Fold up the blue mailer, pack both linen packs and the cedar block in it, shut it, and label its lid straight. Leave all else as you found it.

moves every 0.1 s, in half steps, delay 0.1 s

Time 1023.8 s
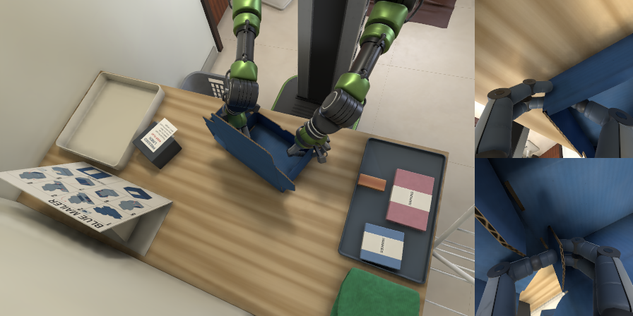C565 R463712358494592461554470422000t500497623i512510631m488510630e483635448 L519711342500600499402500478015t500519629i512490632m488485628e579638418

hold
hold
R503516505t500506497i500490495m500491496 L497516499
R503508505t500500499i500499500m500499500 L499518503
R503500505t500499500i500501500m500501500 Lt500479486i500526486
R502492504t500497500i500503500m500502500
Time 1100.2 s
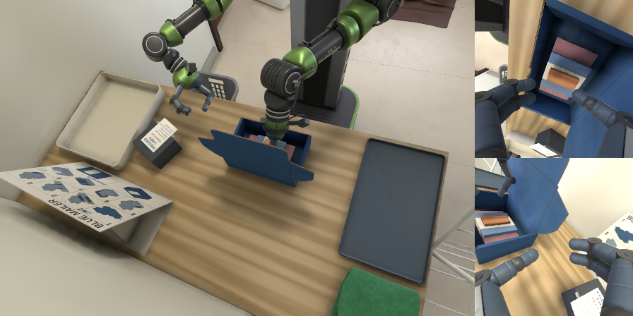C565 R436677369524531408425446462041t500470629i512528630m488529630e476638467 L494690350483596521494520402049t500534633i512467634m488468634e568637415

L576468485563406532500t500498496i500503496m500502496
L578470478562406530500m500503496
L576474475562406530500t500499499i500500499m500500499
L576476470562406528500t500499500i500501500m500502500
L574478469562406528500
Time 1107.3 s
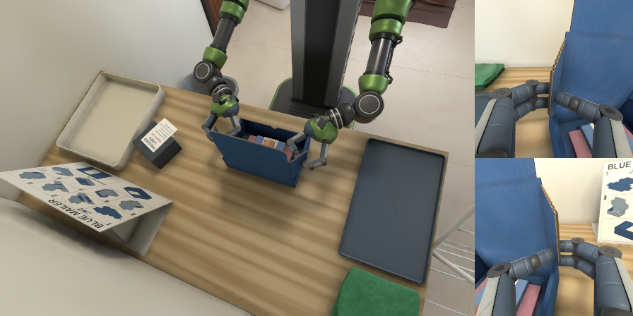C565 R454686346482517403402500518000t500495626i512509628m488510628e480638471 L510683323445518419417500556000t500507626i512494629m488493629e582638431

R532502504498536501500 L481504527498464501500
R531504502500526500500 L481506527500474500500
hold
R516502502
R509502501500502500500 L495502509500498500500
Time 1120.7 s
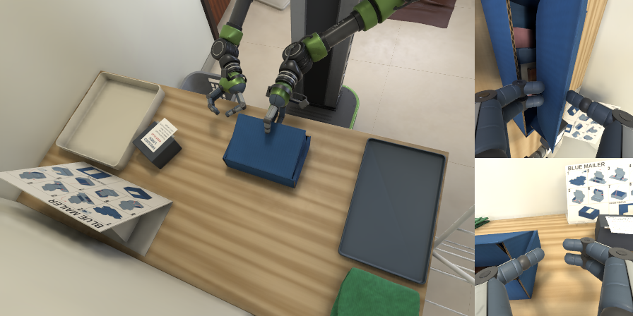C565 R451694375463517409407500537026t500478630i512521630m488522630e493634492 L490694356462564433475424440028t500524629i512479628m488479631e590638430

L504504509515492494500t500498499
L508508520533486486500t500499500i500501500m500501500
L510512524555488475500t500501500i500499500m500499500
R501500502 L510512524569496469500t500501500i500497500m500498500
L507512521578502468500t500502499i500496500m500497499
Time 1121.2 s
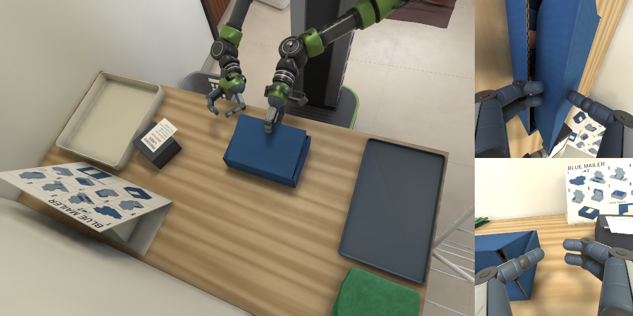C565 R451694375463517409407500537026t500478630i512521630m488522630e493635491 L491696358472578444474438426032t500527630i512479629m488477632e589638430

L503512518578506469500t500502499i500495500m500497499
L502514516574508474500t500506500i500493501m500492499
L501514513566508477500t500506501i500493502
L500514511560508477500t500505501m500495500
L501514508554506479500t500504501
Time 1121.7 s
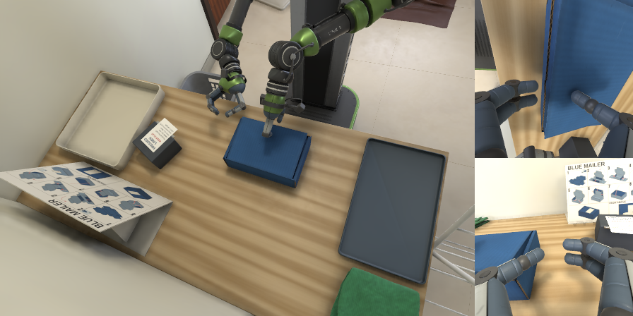C565 R451694375463517409407500537026t500478630i512521630m488522630e493634491 L493699362489599489464485408047t500534630i512470630m488469631e581638427

L500514506549506482500
L502512504543504484500i500499500
L501508502531502487500t500500501
L502504504t500499501
L502488506
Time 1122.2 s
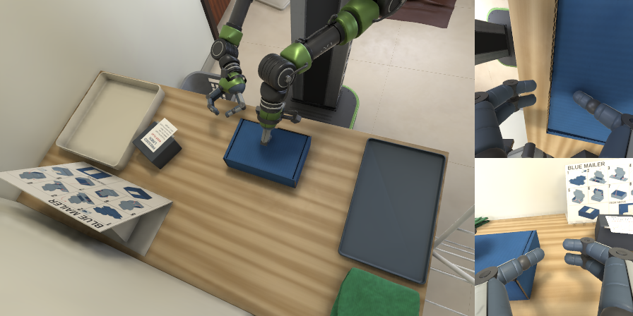C565 R451694375463517409407500537026t500478630i512521630m488522630e493634491 L493701363500599517462516409050t500535630i512468630m488468631e570637419

L503462507
L502436506t500499501
L501418502t500498499
L503432501
hold
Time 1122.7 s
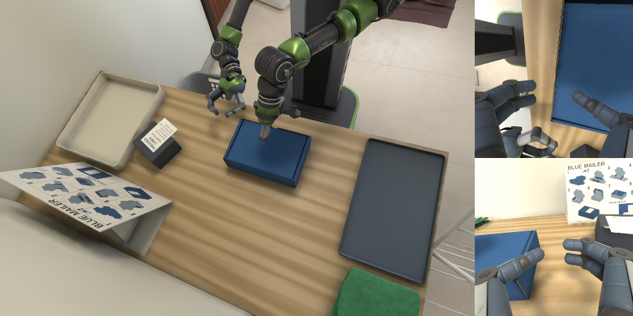C565 R451694375463517409407500537026t500478630i512521630m488522630e493635492 L493692363501598520462519409049t500534630i512468630m488468631e569637418

hold
hold
hold
L501498502
Rt500499504i500494503m500493503
Rt500506506i500493503
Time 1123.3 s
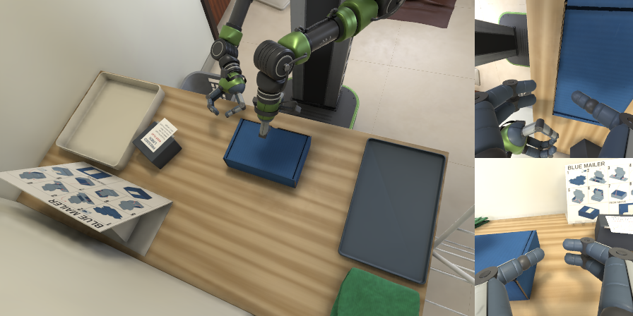C565 R451694375463517409407500537026t500478630i512520630m488521630e493634491 L493688363501598520462519409048t500533630i512468630m488468631e569637418

Rt500506506i500495503m500494503
Rt500501506i500500504m500499504
Rt500495506i500502504m500501504
Rt500492506i500503504m500503504
Rt500492506i500504504m500504504
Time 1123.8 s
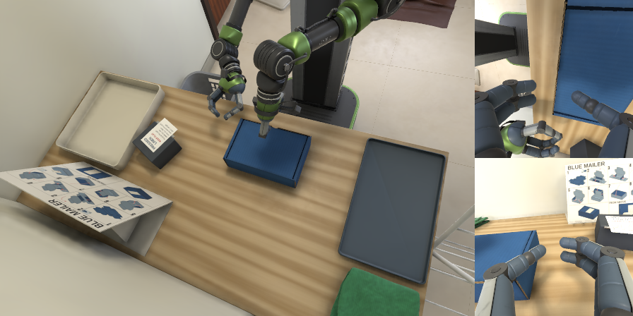C565 R451694375463517409407500537022t500478640i512517637m488517637e493634491 L493688363501598520462519409048t500533630i512468630m488468631e569637418

Rt500492505i500504504m500504504
Ri500504504m500504504
Rt500498501i500504504m500504504
Ri500505504m500505504
Ri500505503m500505503
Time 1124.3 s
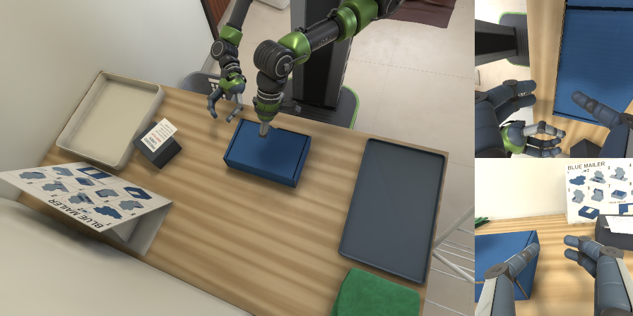C565 R451694375463517409407500537037t500469646i512524643m488524643e493634491 L493688363501598520462519409048t500533630i512468630m488468631e569637418

Ri500505503m500505503
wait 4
R503498503
hold
hold
hold
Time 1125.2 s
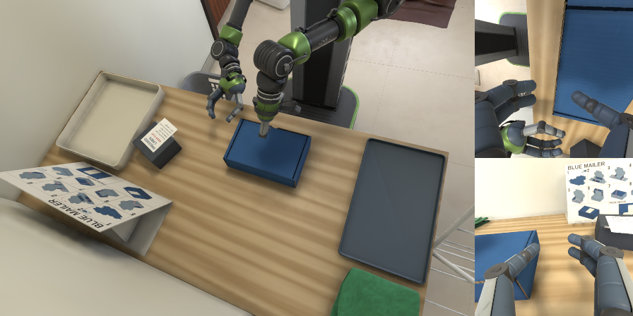C565 R451694375463517409407500537043t500470646i512530647m488530647e493634492 L493688363501598520462519409048t500533630i512468630m488468631e569637418

R471496508513488521500
R440494517527476543500
R413496525548470562500
R402500535563472573500
R398506536574482579500
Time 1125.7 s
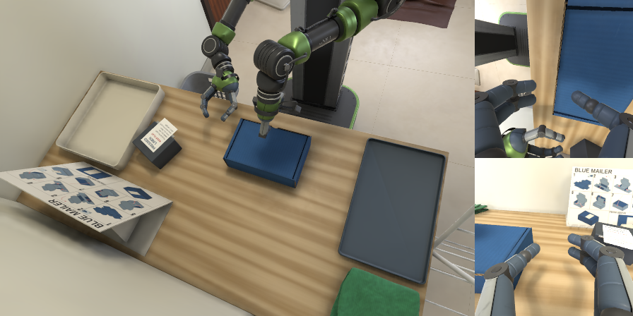C565 R445693376469520407406480527043t500470646i512530647m488530647e496635488 L493688363501598520462519409048t500533630i512468630m488468631e569637418

R395510533577494587500
R396516526574504595500
R397518517568508601500
R400522509564508606500
R406522503557506604500
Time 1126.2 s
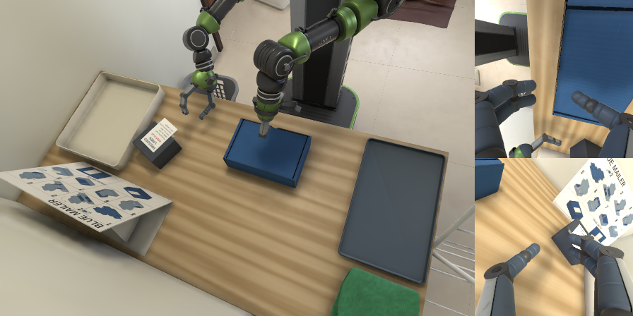C565 R424697382455543422433426497043t500470646i512530647m488530647e495635486 L493688363501598520462519409048t500533630i512468630m488468631e569637418

R432514498540504581500
hold
hold
R499498498
hold
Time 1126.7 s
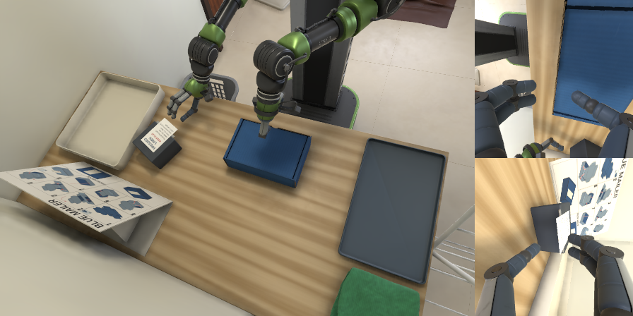C565 R411700383434535434474406476043t500470646i512530647m488530647e489637484 L493688363501598520462519409048t500533630i512468630m488468631e569637418

hold
R486500488501498502500
R470502476501496502500
R459500463
R458500461
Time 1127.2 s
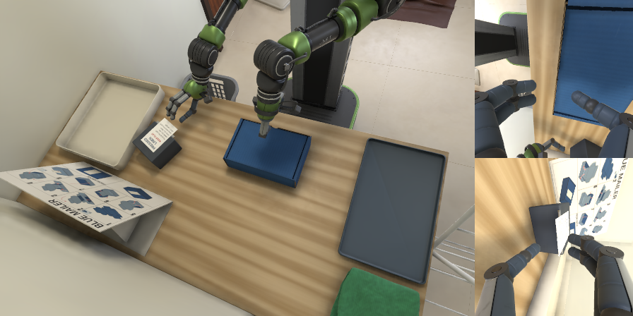C565 R409700381434534433476406476043t500470646i512530647m488530647e488637482 L493688363501598520462519409048t500533630i512468630m488468631e569637418

R471500471
hold
R496498495
hold
hold
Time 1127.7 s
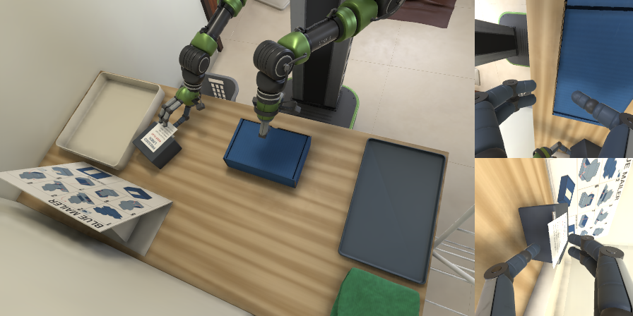C565 R403700376434534433476406475043t500470646i512530647m488530647e484638476 L493688363501598520462519409048t500533630i512468630m488468631e569637418

hold
Rt500507500i500494500m500495500
Rt500506500i500493499m500493499
Rt500507500i500492498m500492498
Rt500507500i500492498m500492498
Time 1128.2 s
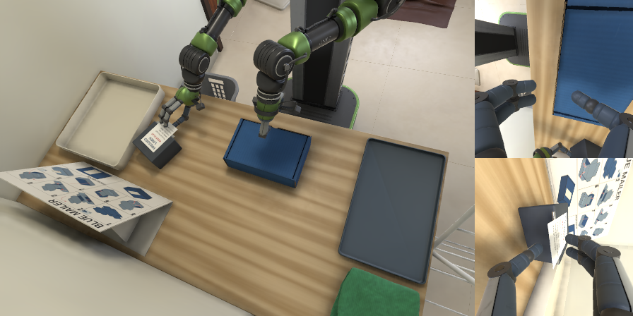C565 R403700376434534433476406475032t500475646i512525647m488525646e484638476 L493688363501598520462519409048t500533630i512468630m488468631e569637418

Rt500507500i500492498m500492498
Rt500507499i500493498m500493498
Rt500508498i500493498m500493498
Rt500508498i500494498m500494498
Rt500507499i500494499m500494499
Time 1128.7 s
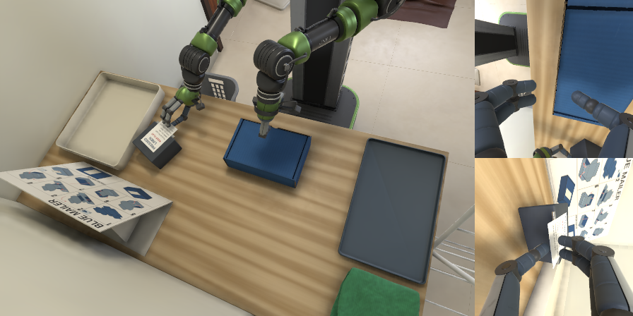C565 R404700376434534433476406475011t500486644i512514643m488514643e484638476 L493688363501598520462519409048t500533630i512468630m488468631e569637418

Rt500507499i500495499m500495499
Rt500507499i500495499m500495499
Rt500507498i500494499m500495499
Rt500508497i500494498m500495499
Rt500509496m500494498
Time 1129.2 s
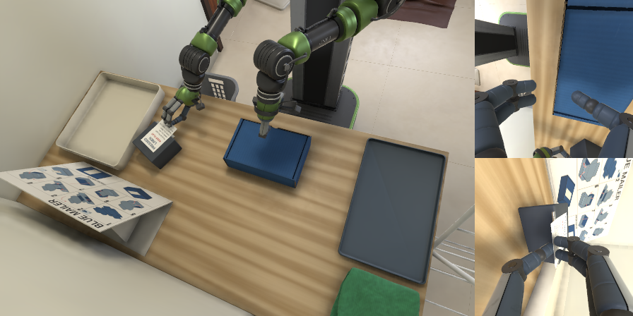C565 R404700376434534433476406475000t500494643i512508643m488508642e484638476 L493688363501598520462519409048t500533630i512468630m488468631e569637418

Rt500510495 L504496494499500503500
R503488503t500510495 L512478462496494510500
R507476506t500510494 L520460424490488522500
R510458509496500502500 L513454391485482532500
R514442512493500505500 L498462375483480537500
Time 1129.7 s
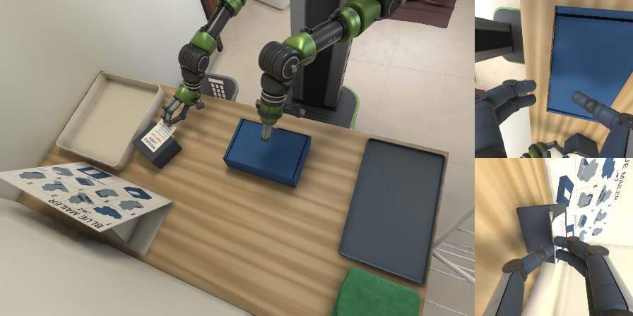C565 R404699376434534433476406475000t500495643i512508643m488508643e484638477 L494685356494598517464514408048t500533630i512468630m488468631e570637418

R516426513490500508500 L464486378485482541500
R522418510489498511500 L433510387485486543500
R549428503489494511500 L410532399486488545500
R580444495490490508500 L404538410487490542500
R611466486493486505500 L428530437492492532500
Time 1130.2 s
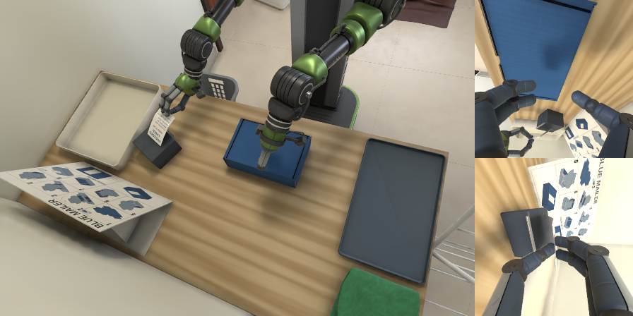C565 R411684377434526429482403481000t500495643i512508643m488508643e489636486 L482686332464593506473495404048t500533630i512468630m488468631e565635409

R630480478497484503500 L458518466
R640490476498482501500
R643496475498480501500 L496502500
R643498475498480501500
R643500473500480500500
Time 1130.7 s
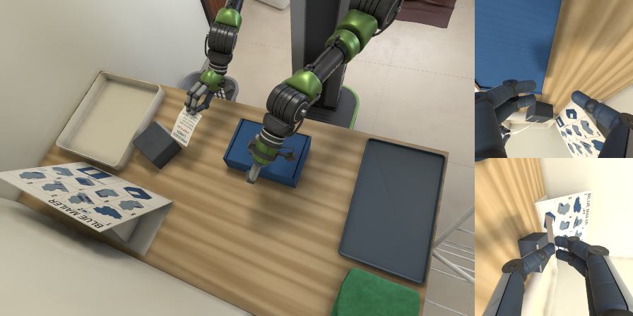C565 R437682373442524422486403481000t500495643i512508643m488508643e484634496 L476688327456590503476491403048t500533630i512468630m488468631e563634407

R643500473500480500500
R643498473500480500500
R643498473500480500500
R643498473500480500500
R643500473500480500500
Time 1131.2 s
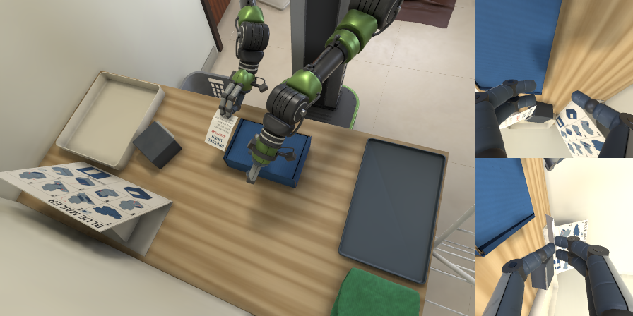C565 R462682367451524416488403479000t500495643i512508643m488508643e476635495 L476688327456590503476491403048t500533630i512468630m488468631e563634407

R641500474500480500500
R631502467499482498500
R614508461502484499500
R574516449504488498500
R533520445506492498500
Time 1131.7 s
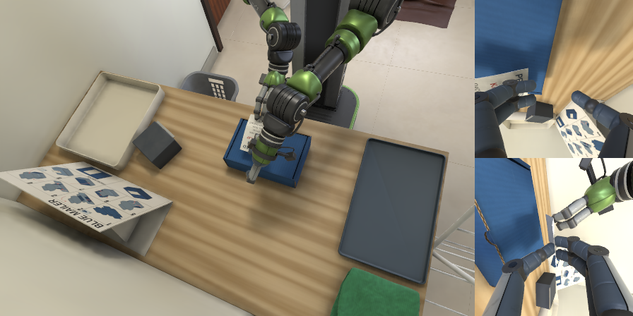C565 R487683361462524411490403478000t500495643i512508643m488508643e472637485 L476688327456590503476491403048t500533630i512468630m488468631e563634407

R506518458506496498500
hold
hold
hold
R500498500
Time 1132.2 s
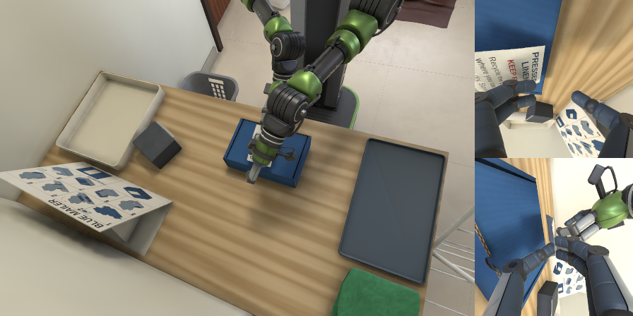C565 R490686354464527411490404475000t500495643i512508643m488508643e475638478 L476688327456590503476491403048t500533630i512468630m488468631e563634407

hold
R500500500
R502514504
R503528507 L501500502
R505536511504500498500 L501510502
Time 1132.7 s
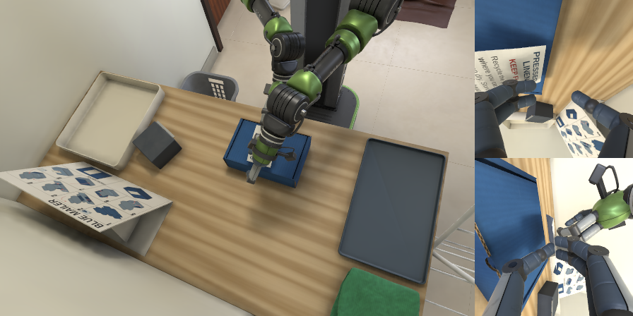C565 R490687354464527411490404475000t500495643i512508643m488508643e475638478 L476688327456590503476491403048t500533630i512468630m488468631e563634407

R506534515506500498500 L501522502
R507530517507500497500 L501532502
R507526517507500497500 L500538500
R505518513 L501538502
R503510507504500498500 L501538502
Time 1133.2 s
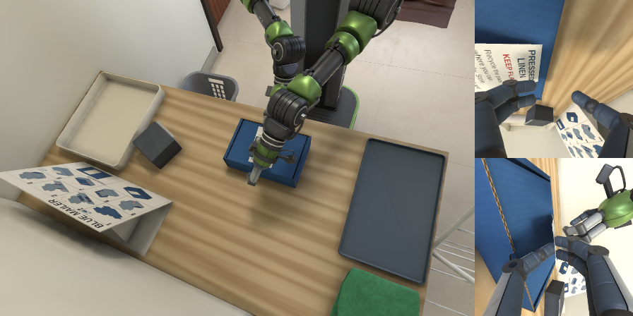C565 R491693357464531412488405471000t500495643i512508643m488508643e475638477 L476694327456590503476491403048t500533630i512468630m488468631e562634406

L501532502
L501526502
L501520502
L501518502
L501516502
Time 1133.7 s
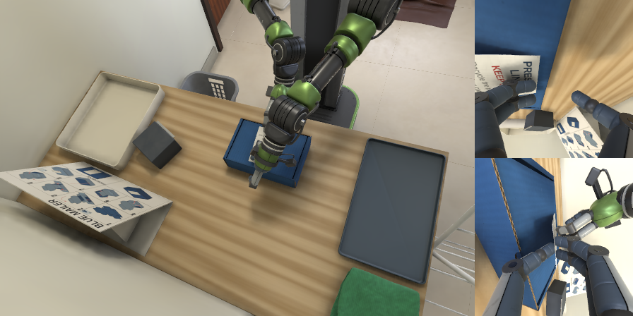C565 R491694357465532412488405470000t500495643i512508643m488508643e475638477 L476699327456590503476491403048t500533630i512468630m488468631e562634406

L501514502
L502508504
L502498506i500498502
L503490507i500498503
L505484511498500501500i500497504
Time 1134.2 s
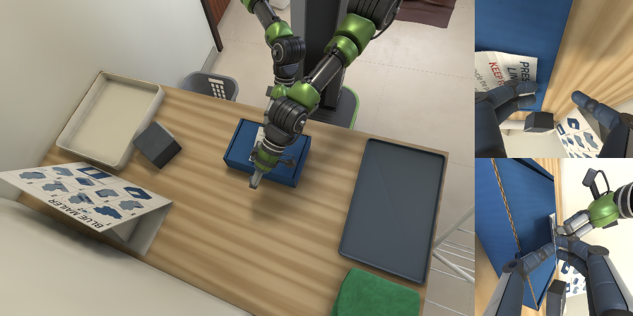C565 R491694357465532412488405470000t500495642i512508643m488508643e475638477 L476700327457590503476492403047t500533630i512470629m488468631e561634405

L512486530i500497503
L519492546i500499501
L518504544i500500499
L512512530i500501499
L505518513i500501499
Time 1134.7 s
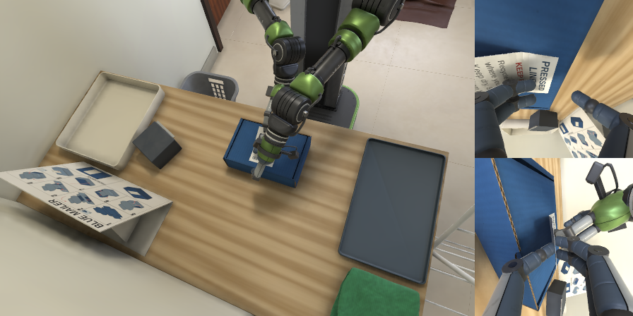C565 R491694357465532412488405470000t500495642i512508643m488508643e475638477 L479699333456590502476491403048t500533630i512468631m488468631e565636410

L503522507
L502526506
L504530505i500499501
hold
L505526502i500498504
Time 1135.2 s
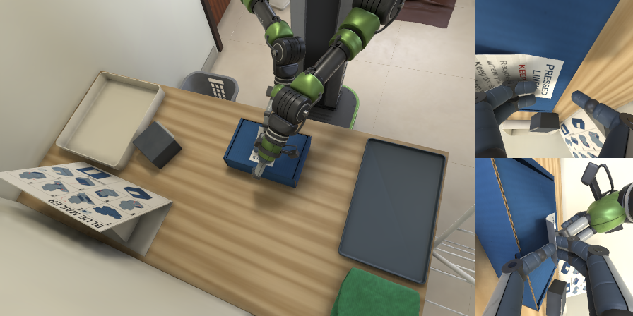C565 R491694357465532412488405470000t500495642i512509643m488509643e475638477 L478701334456590503476491403047t500533630i512469627m488468631e566636411

L505524502i500498506
Li500497507
hold
Li500497508
Rt500499500i500503499m500503499 Li500496509
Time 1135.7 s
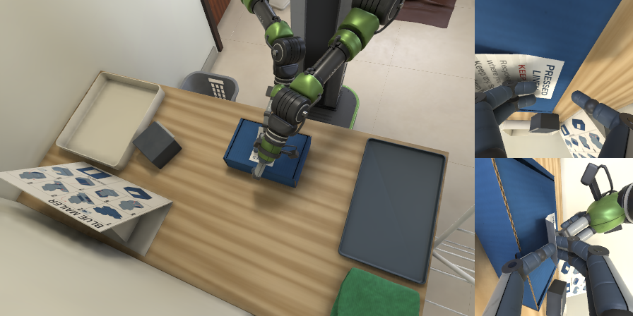C565 R491694357465532412488405470000t500495642i512509643m488509643e475638477 L478701334457590504476492403047t500533630i512469627m488468631e565636410

Rt500499500
Rt500501500i500503499m500503499 Li500495509
Rt500502499i500503499m500503499 Li500494510
Rt500502499i500504499m500504499 Li500493510
Ri500504500m500504500
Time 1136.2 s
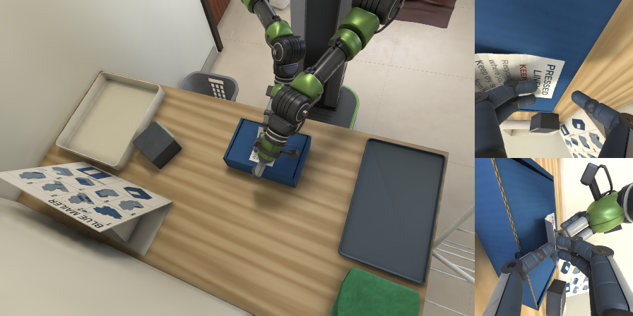C565 R491694357465532412488405470002t500493643i512512642m488512642e475638477 L479700334457590503476492403047t500533630i512470628m488468631e565636410

Ri500505501m500505501 Li500492510
Ri500506501m500506501 Li500491510
Ri500506501m500506501
Ri500505500m500505500 Li500490510
Ri500505500m500505500 Li500489510
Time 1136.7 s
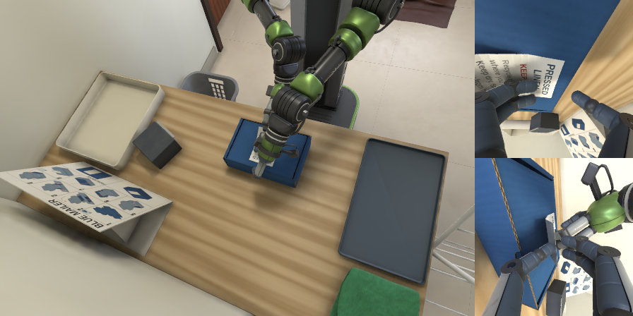C565 R491694357465532412488405470010t500493643i512520642m488520643e475638477 L479700334457590503476492403047t500533630i512470629m488468631e565636410

hold
hold
Li500488509
hold
R498502494
Li500487509
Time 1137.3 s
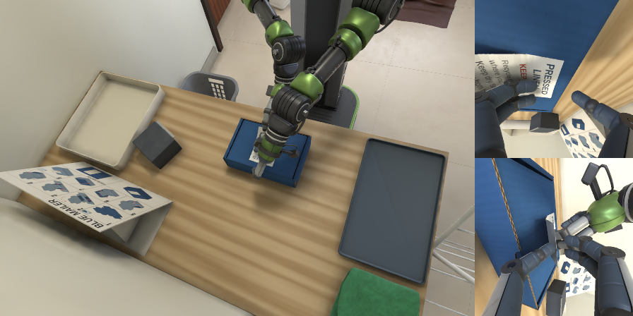C565 R491694357465532412488405470013t500494643i512524642m488524643e475638477 L479700334457590503476492403047t500533630i512470629m488468631e565636410

hold
hold
R500502500 Li500487509
R502502504 Li500486509
R503504507
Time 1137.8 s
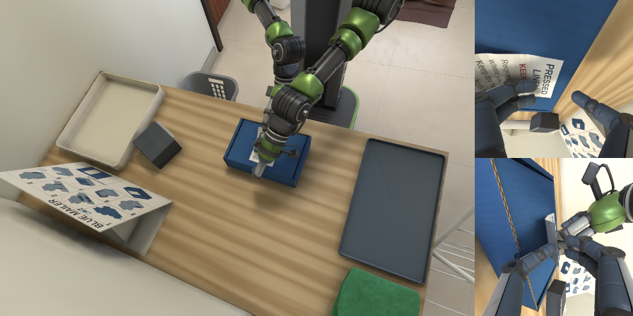C565 R491694357464532412488405470012t500495642i512524642m488524643e475638477 L479700334457590503476492403047t500533630i512469629m488468631e565636410

R504504509
R504502509
R504502509 Li500486509
R505500511
R505502511
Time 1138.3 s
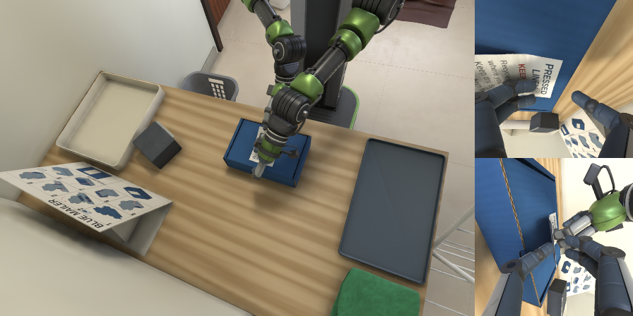C565 R491695359464532412488405470015t500492644i512524642m488524643e475638478 L479700334457590503476492403048t500533630i512468629m488468631e565636410

R505500513
R506500515
R508500518
R510500524
R510498528
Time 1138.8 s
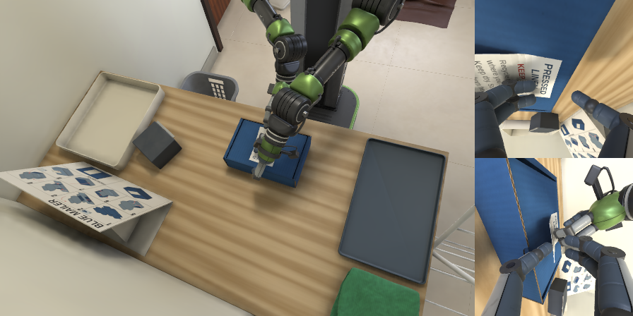C565 R492695360464532412488405470018t500489645i512524642m488524643e474638479 L479700334457590503476492403048t500533630i512467629m488468631e565636410

R510498530
R507498521i500500502m500500502
Ri500498501m500498501
Ri500497501m500498501
Ri500498501m500499501
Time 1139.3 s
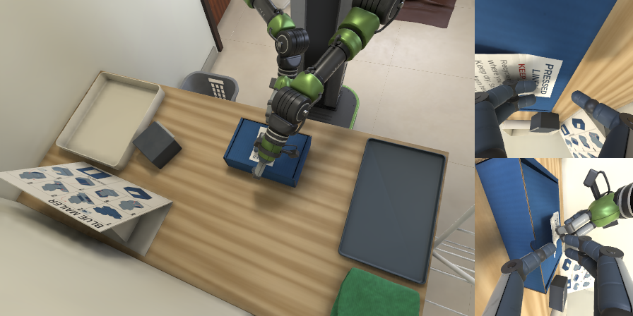C565 R494695365465532412488405470012t500495642i512523644m488524644e472637481 L479700334457590503476492403048t500533630i512468629m488468631e565636410

Rm500499501
Ri500500501m500500501
R501500502i500501501m500500501 L504528505
R510498524i500501501m500501501 L504518505
R518498549504498498500i500502501m500501501 L503506503
